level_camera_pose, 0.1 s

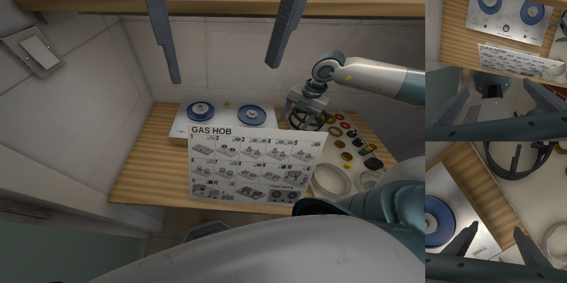R 347 466 437, 0 100 1, 69 0 -73, 84. L 19 89 197, 1 100 0, 96 -1 27, 128. Base. Camera 584, 0 80 60, 100 0 0
R587617359500600501569500427084 L505522299501600500596499527128 B500500500

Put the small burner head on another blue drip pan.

R602619350500600500569500427084
